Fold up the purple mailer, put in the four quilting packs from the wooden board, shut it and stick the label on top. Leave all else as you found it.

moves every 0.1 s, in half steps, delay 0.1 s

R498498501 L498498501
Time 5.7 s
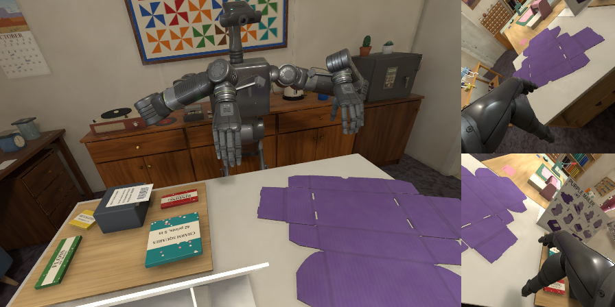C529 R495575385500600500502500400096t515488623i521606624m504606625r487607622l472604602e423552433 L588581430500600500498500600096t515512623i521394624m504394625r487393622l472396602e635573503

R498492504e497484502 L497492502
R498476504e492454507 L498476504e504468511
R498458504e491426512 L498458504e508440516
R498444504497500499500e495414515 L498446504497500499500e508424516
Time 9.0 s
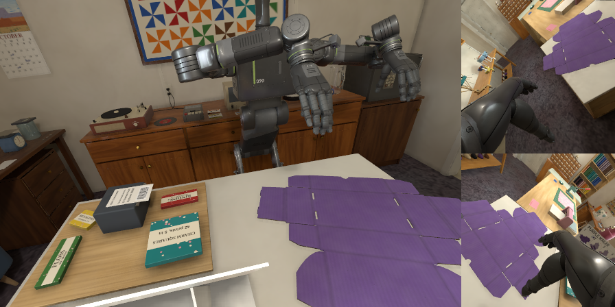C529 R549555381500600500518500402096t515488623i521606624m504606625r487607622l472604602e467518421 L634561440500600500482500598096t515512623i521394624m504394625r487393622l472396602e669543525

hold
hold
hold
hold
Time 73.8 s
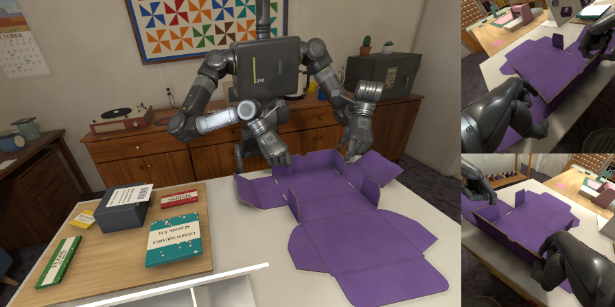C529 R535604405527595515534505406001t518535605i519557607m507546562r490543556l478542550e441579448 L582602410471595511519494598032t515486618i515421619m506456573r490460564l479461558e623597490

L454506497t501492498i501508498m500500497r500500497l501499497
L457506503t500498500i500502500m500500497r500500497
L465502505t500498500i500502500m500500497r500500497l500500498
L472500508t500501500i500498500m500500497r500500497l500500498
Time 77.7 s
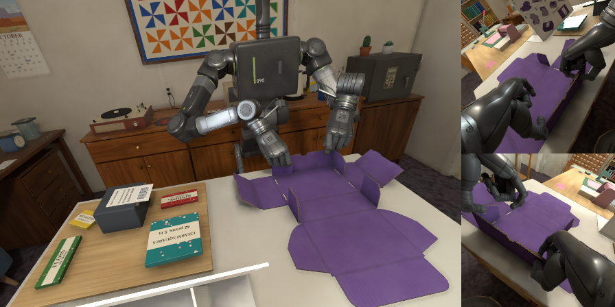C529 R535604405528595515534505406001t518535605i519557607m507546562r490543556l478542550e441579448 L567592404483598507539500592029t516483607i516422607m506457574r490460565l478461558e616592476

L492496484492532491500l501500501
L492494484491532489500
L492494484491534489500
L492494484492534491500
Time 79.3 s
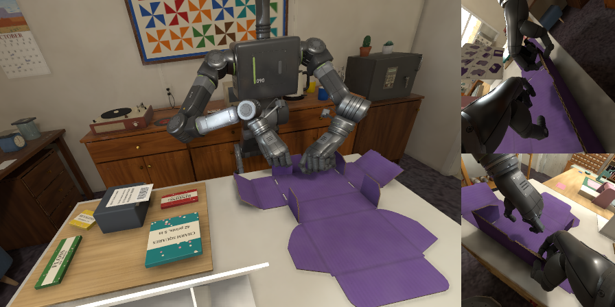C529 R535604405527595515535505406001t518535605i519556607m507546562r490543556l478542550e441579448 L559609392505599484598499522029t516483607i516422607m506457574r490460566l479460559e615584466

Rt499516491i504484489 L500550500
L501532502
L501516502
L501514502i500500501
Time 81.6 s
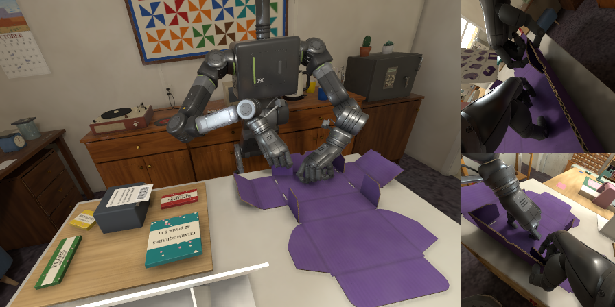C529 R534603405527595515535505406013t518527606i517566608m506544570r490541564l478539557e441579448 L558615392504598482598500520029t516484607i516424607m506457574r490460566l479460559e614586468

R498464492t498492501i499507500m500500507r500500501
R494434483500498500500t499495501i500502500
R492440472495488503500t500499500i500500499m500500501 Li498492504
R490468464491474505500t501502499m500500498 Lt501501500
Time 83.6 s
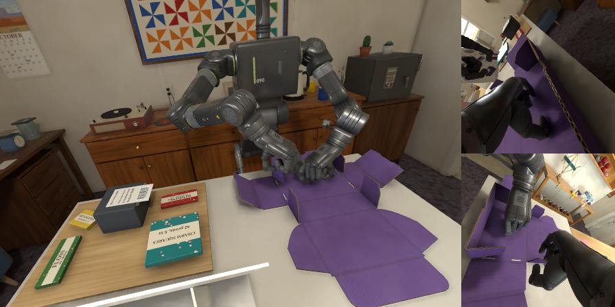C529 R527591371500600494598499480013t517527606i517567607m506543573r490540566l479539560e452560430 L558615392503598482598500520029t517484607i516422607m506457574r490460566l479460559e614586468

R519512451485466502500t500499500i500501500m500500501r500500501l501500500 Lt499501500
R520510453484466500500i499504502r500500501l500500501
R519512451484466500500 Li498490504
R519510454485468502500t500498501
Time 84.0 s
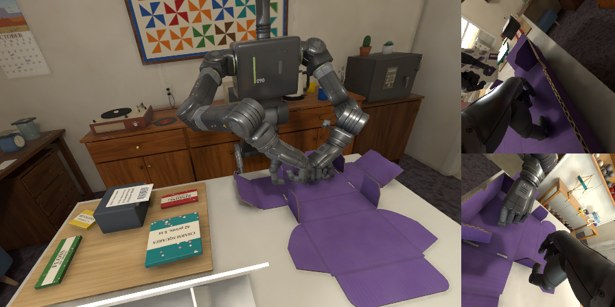C529 R531593360502599484600499504013t517527606i517567608m506543574r490540566l479539559e464557426 L558615392503598482598500520030t516484607i516422607m506457574r490460566l479460559e614586468

R512508469489478502500
hold
Lt499500500
hold
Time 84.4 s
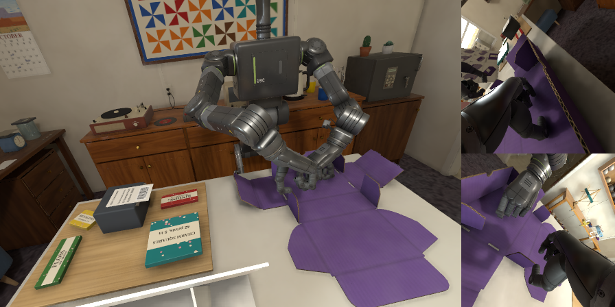C529 R533594356503598480599500514014t517526606i517567608m506543574r490540566l479539559e469555424 L558615392503598482598500520030t516484607i516422607m506457574r490460566l479460559e614586468

Li498490505
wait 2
R497500502
Lt501500500
Li498489504
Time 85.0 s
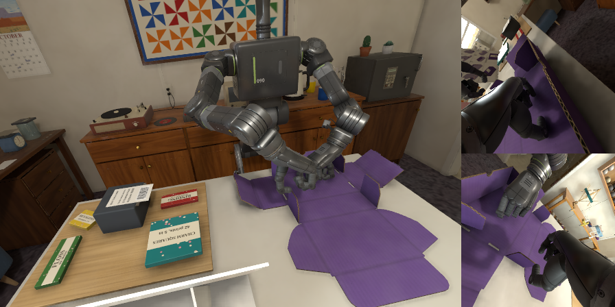C529 R533594357503598479599500513014t517526606i517567608m506543574r490540566l479539559e469556425 L558615392503598482598501519030t515484607i516422607m506457574r490460566l479460559e614586468

hold
hold
R500522500
R498544501t500503500i500497500
R498548501t500505500i500495500
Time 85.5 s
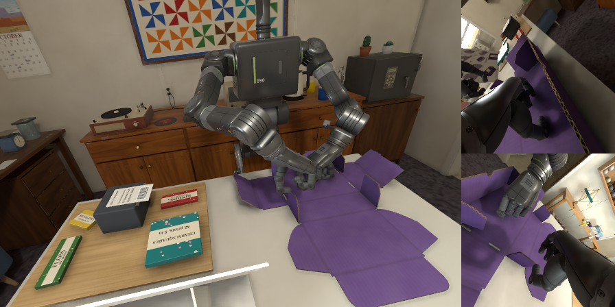C529 R533597357503598479599500513014t517526606i517567608m506543574r490540566l479539559e469558425 L558615392503598482598501519030t516484607i516422607m506457574r490460566l479460559e614586468

R497532499
R499516498t501503499i501496498m500500499
Rt500499500i500499500m500501500
Rt500500499i501497499m500501500
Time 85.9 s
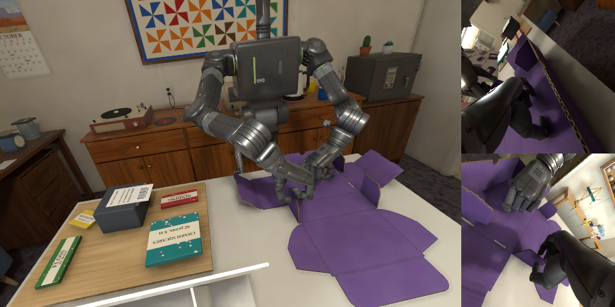C529 R533603357503598479599500513006t518531606i518562607m506543574r490540566l479539559e470559426 L558615392503598482598501519030t516484607i516422607m506457574r490460566l479460559e614586468

Rt500505498i501492497m500500497r500500497l500500498
Rt500503500i500496500m500500501r499500500l501500500
Rt500503501i500497501m500500501r500500501l500500501
Rt500502502i500497502m500500502r500500502l500500501
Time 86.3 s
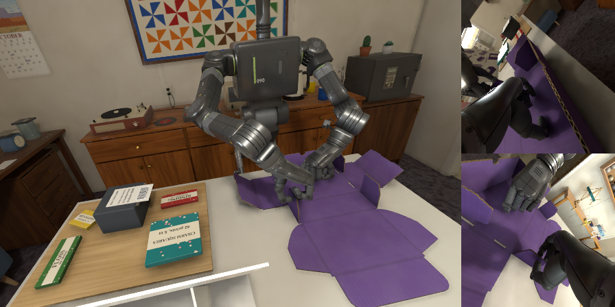C529 R533603357503598479599500513001t518534605i519557606m506544572r490540564l479539558e470559426 L558615392503598482598501519030t516484607i516422607m506457574r490460566l479460559e614586468

Rt500503501i501496501
Rt500503500i501495500 Lt499500500i498490505
Rt500504500
Rt500500499i500499500
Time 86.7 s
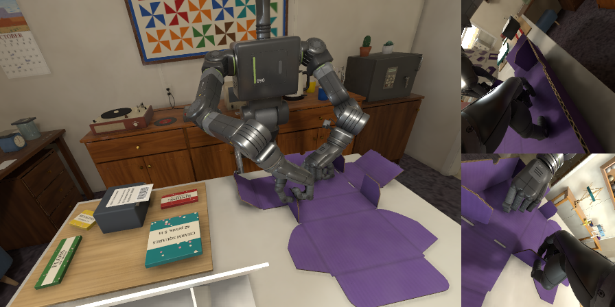C529 R533603357503598479599500513000t518537607i519553608m506544574r490540566l478539560e470559426 L558615392503598482598501519030t516484607i516422607m506457574r490460566l479460559e614586468

Rt501505496i501494496m500500499r500500499l501500499
Rt501512492i502488491m500500497r500500497l501500497 Lt501500500
Rt502517489i503484488
Rm500500497r500500497l501500497
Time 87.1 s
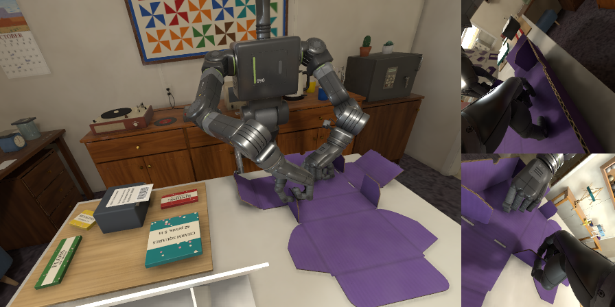C529 R533603357503598479599500513000t518538606i520552608m506544572r490540564l479539558e470559426 L558615392503598482598501519029t516484607i516422607m506457574r490460566l479460559e614586468

Rt502517490i503483488m500500497r500500497
Rm500500497r500500497l500500498
Rm500500497r500500497l500500498
Ri504483487m500500497r500500497l500500498
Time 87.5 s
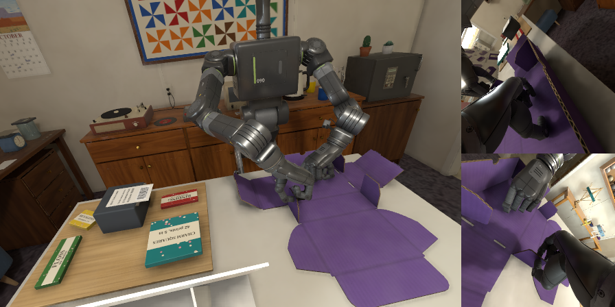C529 R533603357503598479599500513000t518538606i519552608m506544568r490540561l479539555e470559426 L558615392503598482598501519029t516484607i516422608m506457574r490460566l479460559e614586468

hold
Rt503517489m500500497r500501498l500501498
hold
hold
R498494504498500501500m500501498r499501499l500501499
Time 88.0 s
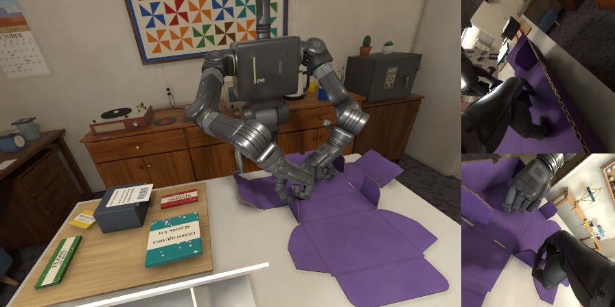C529 R533603357503598479599500513000t517538606i519552608m507544564r491541557l479540552e470559426 L558615392503598482598501519029t516484607i516422608m506457574r490460566l479460559e614586468

R497490511497500499500 Li499490504
R495486519495500499500e463506508
R494486525493500500500r500501499l500501500
R493484535493500500500
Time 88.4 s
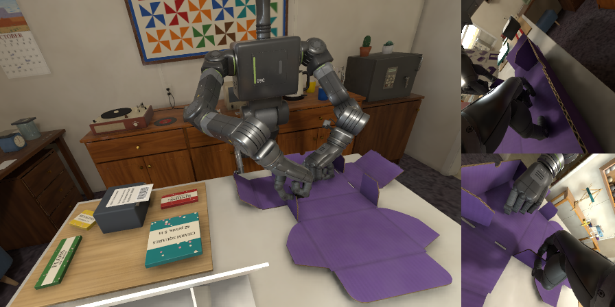C529 R532602358503597477599500513000t517538606i519552608m507545563r490541557l478541551e466560427 L558615392503598482598501519030t516484607i516421607m506457574r490460566l479460559e614586468

R494486541492500498500
R493490546492500498500 Li498492504
R493496551490500499500 Li498493504
R494502552492500498500
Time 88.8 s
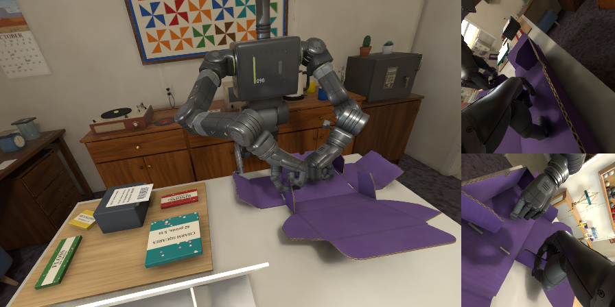C529 R531599366504595470599500513000t517538606i519552609m507545563r490542556l478542551e454564431 L558615392503598482598501519030t516484607i516420607m506457574r490460566l479460559e614586468

R495510550492500498500 Li498494504
R495516545492500498500
R494520541493498500500
R496524535493498500500 Li499495505
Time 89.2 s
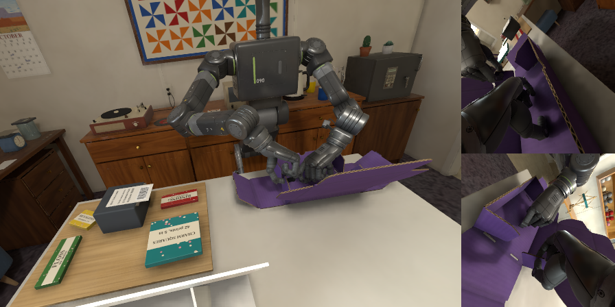C529 R530600373505593464599500513000t517538606i519552609m507545563r490542556l478542551e448567435 L558615392503598482598501519030t516484607i516420607m506457574r490460566l479460559e614586468

R497526530496500500500
R497524525496500500500
R497520518496500500500 Li499495504
R499514510i504482485r500501500 Li499496504
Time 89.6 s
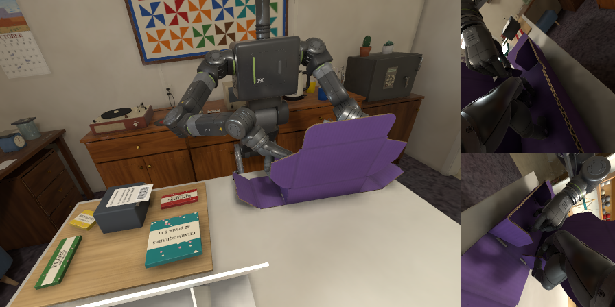C529 R529603379506591458599500513000t518538606i519552609m507545563r490542556l478542551e442570440 L558615392503598482598501519030t516484607i516421608m506457574r490460566l479460559e614586468

R500508504
hold
hold
R500510504 L505512501i499496503
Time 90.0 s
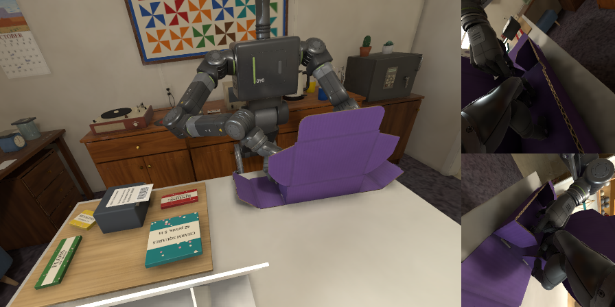C529 R528604380506590457599500513000t518538606i519552609m507545563r490543556l478542551e442570441 L558615392503598482598501519030t516484607i516421608m506457574r490460566l479460559e614586468

R501512506 L505502501
R501512506 L505474504
L505442509
Rt502517490 L515412517500500504500i501502499
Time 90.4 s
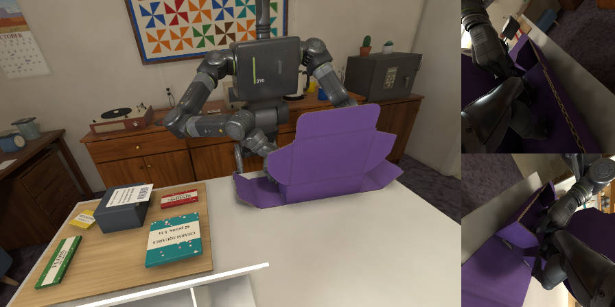C529 R528605381506590457599500513000t518538606i519552608m507545563r490543556l478542551e441571441 L558612392504598483598499520032t516484607i515418611m506457574r490460566l479460559e615585467

L529400525501502513500i501504497
L538400528503504517500i501504497
L537406527503504517500
L522438517502504511500
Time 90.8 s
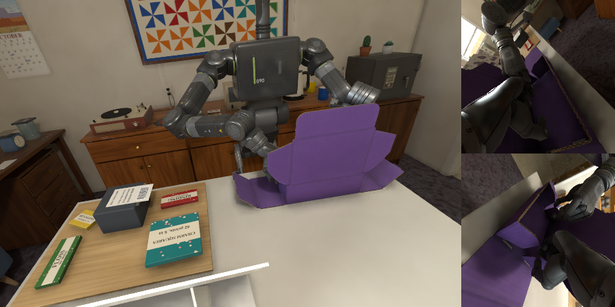C529 R528605381506590457599500513000t518538606i519552608m507545563r490543556l478542551e441571441 L564592397496599484598507518030t516484607i516422608m506457574r490460566l479460559e621581467

hold
L501496502
hold
hold
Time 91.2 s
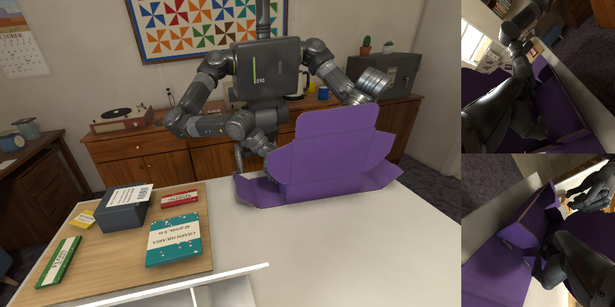C529 R528605381506590457599500513000t518538606i519552608m507545563r490543556l478542551e441571441 L565587398492598484598510517029t516484607i516422608m506457574r490460566l479461559e622580466

hold
hold
L499498503
L500498504
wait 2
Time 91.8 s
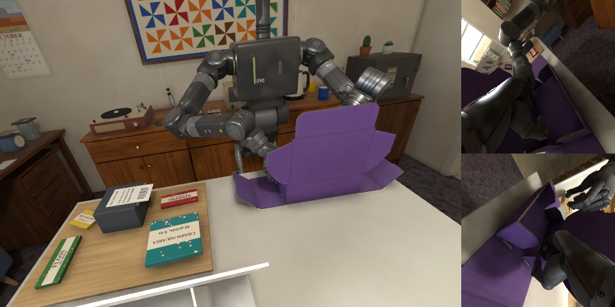C529 R528605381506590457599500513000t518538606i519552608m507545563r490543556l478542551e441571441 L565587399492598484598510517029t516484607i516422608m506457574r490460566l479460559e622580467

hold
Rt502516491i504482485 Lt500500501i500499502
Lt501504508i499494510
Lt503513515i498483516
Lt499522514i499479512
Lt498522507i501485505
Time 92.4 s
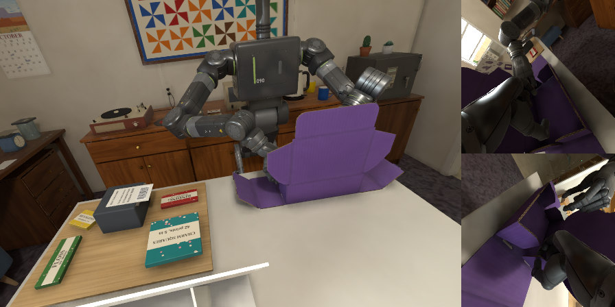C529 R528605381506590457599500513000t518538606i519552608m507545563r490543556l478542551e441571441 L566587399492598484598510517053t518498622i514403624m506457574r490460566l479461559e622580467

Lt498513501
Lt499505500i501496500
Lt499503499i500497499
hold
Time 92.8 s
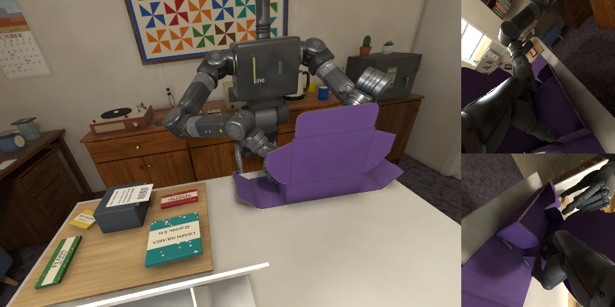C529 R528605381506590457599500513000t518538606i519552608m507545563r490543556l478542551e441571441 L566587399492598484598510517071t515512623i515396624m506457574r490460566l479461559e622580467

hold
L528498500503486505500t500492502i500504501
L557496498507472508500i500505501
L576498498508464509500t500493501e531512533
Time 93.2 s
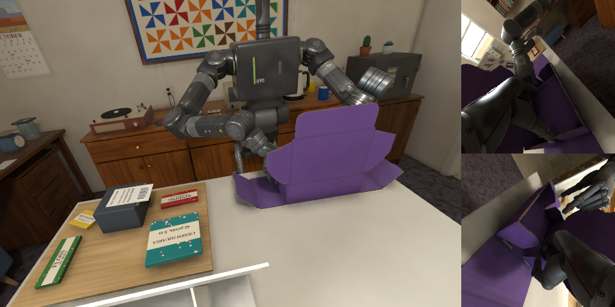C529 R528605381506590458599500513000t518538606i519552608m507545563r490543556l478542551e441571441 L571587398491599486596512526062t515507624i515404626m506457574r490460566l479460559e625581469

L576498498508466509500e529512532
L573498498508466509500
L573496498508466509500
L573496498508466509500t500498499
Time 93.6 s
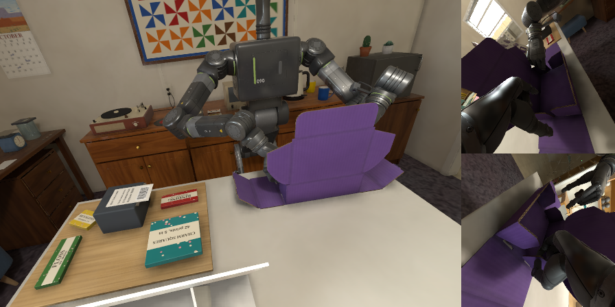C529 R529605381506590458599500513000t518538606i519552608m507545563r490543556l478542551e441571441 L586587398488599489586516549057t515503625i515406627m506457574r490460566l479460559e631582476

L573496498508466509500t500496500
L573498498509464506500t500495500i500492498
Ri504482484 L573498498509466506500t500495500
L573496498508466509500t500495500
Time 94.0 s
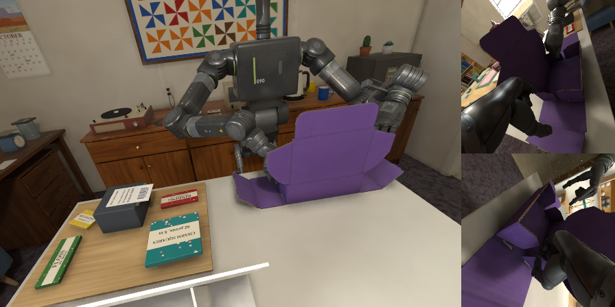C529 R529605381506590457599500513000t518538606i519552608m507545563r490543556l478542551e441571441 L601587397484598492570517569054t515498624i515401626m506457574r490460566l479461559e637582481

L571498497508466509500t500495500
L557508501506470510500t500495500
L545516505507474512500t500495500
L537522508506476513500t500496500
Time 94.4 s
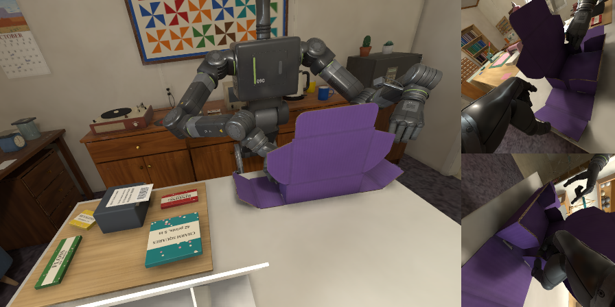C529 R529605381506590457599500513000t518538606i519552608m507545563r490543556l478542551e441571441 L613588397478597493552518583049t515492624i515399625m506457574r490460566l479461559e640583486

L536520509506476513500t500496500
L535520507506476513500t500496500
Rt501516492 L535522507506478513500
L525530506507478515500t500497500
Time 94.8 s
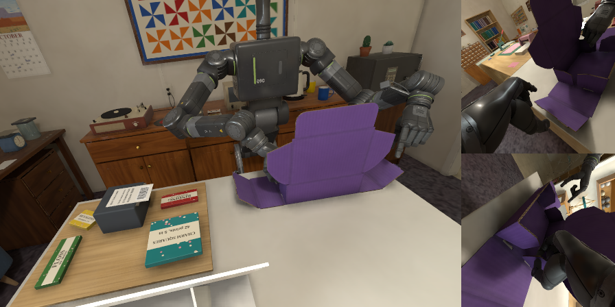C529 R529605381506590457599500513000t518538606i519552608m507545563r490543556l478542551e441571441 L620593398470595492536519592044t515487624i515399625m506457574r490460566l479461559e641586492

L514534503507478515500
L507538503508478516500t500498500
L505540501508478516500t500498500
L496552500505486516500e473528517
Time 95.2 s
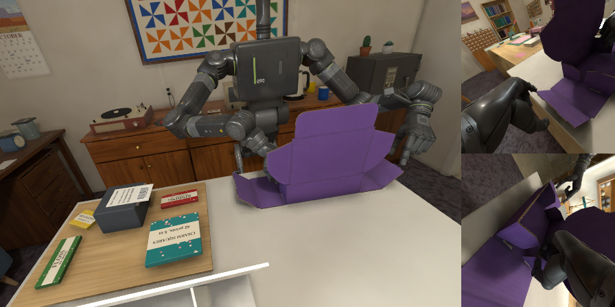C529 R529605381506590457599500513000t518538606i519552608m507545563r490543556l478542551e441571441 L622600399460591492519517597042t515485624i515399625m506457574r490460566l479461559e638590497

L486558499500494516500t500498500
L486544499i500499500
L488522500500502504500
Lt500503500
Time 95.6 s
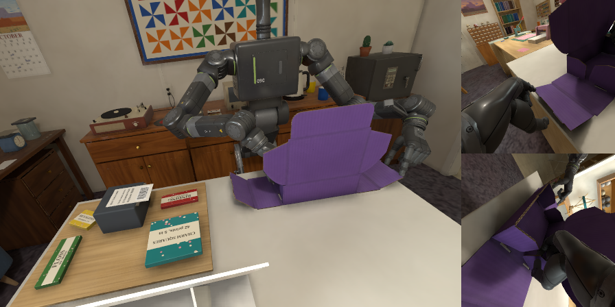C529 R528605381505590457599500513000t518538606i519551608m507545562r490543556l478542551e441571441 L620609398453588491515518597041t515483624i515398625m506457574r490460566l479460559e634594498

Lt500499500i500505502
Lt500492499i500512503m500500498r500500498l500500498
Lt501485497i500518503m500500497r500500497
Lt501486497i500514502m500500497r500500497l501500497
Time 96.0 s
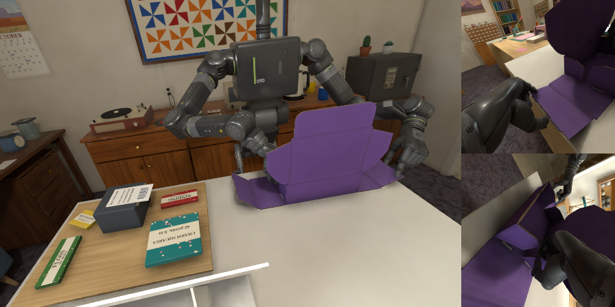C529 R528605381505590458599500513000t518538606i519551608m507545562r490543556l478542551e441571441 L620609398453588491515518597028t516476623i515410628m506456572r490460564l479460558e634594498

Lt500490498i500511500m500500497r500500497
Li500508499m500500497r500500497l501500498
Lt501495499i500506499m500500497r500500497l500500498
Lt501494499i500505499m500500497r500500497l500500498
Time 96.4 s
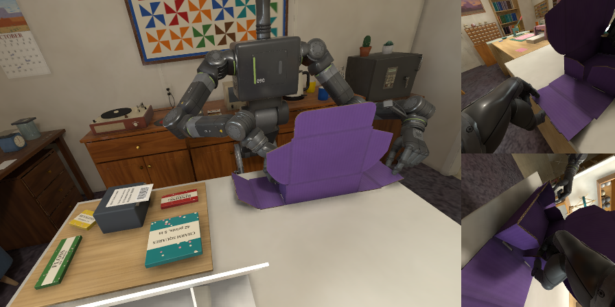C529 R528605381505590458599500513000t518538606i519551608m507545562r490543556l478542551e441571441 L620609398453588491516518597014t515467622i516420627m506456568r490460561l479460555e634594498

L501496502t501493499i500506499m500500497r500499497l500500498
L516486504t502481497i501518495m500500497l500499498
L529478506m500500497r500499498l500499498
L532486506m500499498
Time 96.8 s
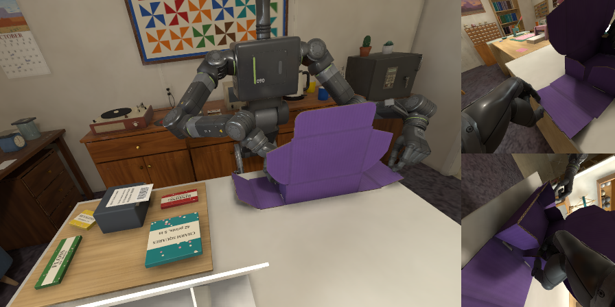C529 R528605381505590458599500513000t518538606i519551608m507545562r490543556l478542551e441571441 L623607399454588491515518597000t516452619i517437623m506456564r490459557l479459552e636592498

L524498504t500497499i500504499r499499499l500499499
L514502503i500504499
L504500502t498515505i498495502m500501511r500501509l500502508
Li499500503
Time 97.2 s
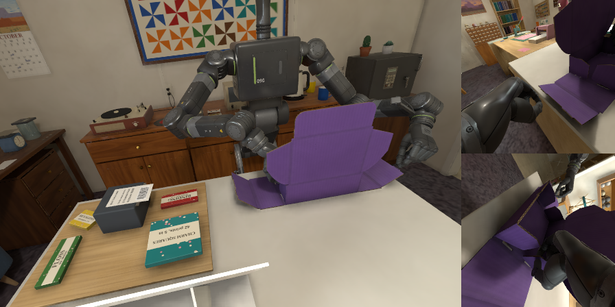C529 R529605381505590458599500513000t518538606i519551608m507545562r490543556l478542551e441571441 L627607399453588491515518597000t516453620i516437623m506456566r490459559l478460553e637591498

R498498501500500500500 L498498501t499510504
Lt501497499i501505499m500499501r500500501l501500501
Lt502488496i502512496m500500497r500500497l501499497
Lt502485494i502514494
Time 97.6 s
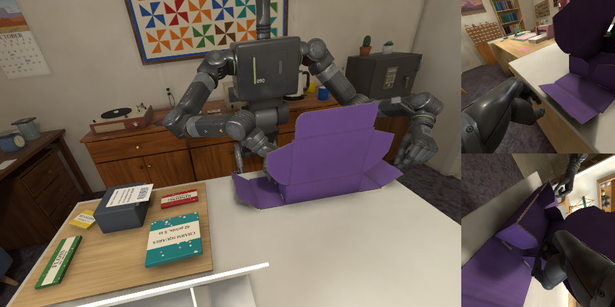C529 R528605380505590458599500513000t518538606i519551608m507545562r490543556l478542551e441571441 L627607399453588491515518597000t515460623i516440625m506456573r490460565l479461559e637591498

Lt501490496i501510496m500500497r500500497
Lt501492497i501505498m500500497r500500497l500500498
R500504504 Lt499509503i499491503m500500499r500500499l501500500
R500506504 L497496502t499508503i499496503m500500505r500500505l500501504
R500508504502498499500
